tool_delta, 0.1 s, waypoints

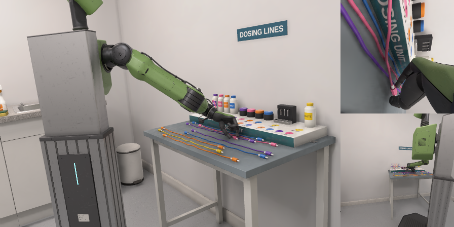R 269 401 1338, 18 67 -72, 98 -3 21, 12, tips 15 28 125, 15 66 125, 6 44 74, -10 40 66. Base. Camera 1220, -2 19 98, 100 9 0

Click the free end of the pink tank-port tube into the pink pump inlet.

R502493501499499500499t500499500i500500500m500500500r500500499 B500500500
